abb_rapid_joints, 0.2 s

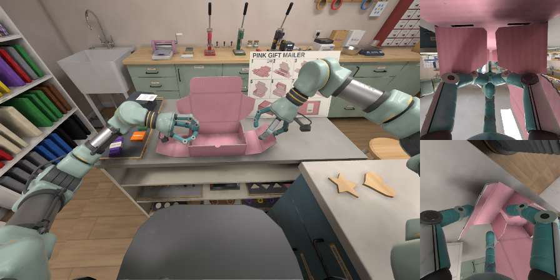R joints 91 50 -80 96 -102 100 105, 511 -206 927, 0 41 -91, -2 91 41, 63, tips 0 -40 141, 34 20 141, -33 20 141. L joints 54 40 -45 100 -84 69 51, 506 44 942, 3 -95 -32, 87 18 -45, 6, tips 0 11 133, 10 -5 133, -9 -6 133. Torso joints 255. Base. Head 0 45. Camera 106 -1 1293, 70 0 -71, 0 -100 0
T_ROB_R: MoveAbsJ [91.3,50.0,-79.9,95.9,-102.4,100.4,104.6], vmax, fine, tool0;
T_ROB_R: g_MoveTo 62.7;
T_ROB_R: Set_thumb [0.0,-40.0,141.1];
T_ROB_R: Set_index [34.1,19.6,140.7];
T_ROB_R: Set_middle [-33.3,19.7,140.6];
T_ROB_L: MoveAbsJ [54.2,39.9,-45.5,100.5,-84.1,69.0,51.3], vmax, fine, tool0;
T_ROB_L: g_MoveTo 6.2;
T_ROB_L: Set_thumb [0.0,10.8,132.7];
T_ROB_L: Set_index [10.2,-5.4,133.2];
T_ROB_L: Set_middle [-9.3,-5.7,132.9];
Set_torso [255.0];
Set_base [0.0,0.0,0.0];
Set_head [0.0,45.0];

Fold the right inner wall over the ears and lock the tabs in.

T_ROB_R: MoveAbsJ [94.6,46.2,-78.3,95.6,-101.4,102.7,108.5], vmax, fine, tool0;
T_ROB_R: g_MoveTo 62.2;
T_ROB_R: Set_thumb [0.0,-39.0,141.0];
T_ROB_R: Set_index [34.0,19.7,140.7];
T_ROB_R: Set_middle [-33.5,20.0,140.7];
T_ROB_L: MoveAbsJ [52.7,39.8,-45.2,100.7,-83.9,68.1,50.4], vmax, fine, tool0;
T_ROB_L: g_MoveTo 12.5;
T_ROB_L: Set_thumb [0.0,11.6,131.8];
T_ROB_L: Set_index [20.2,-2.5,135.2];
T_ROB_L: Set_middle [-9.3,-5.8,132.9];
Set_base [0.0,-0.1,0.0];
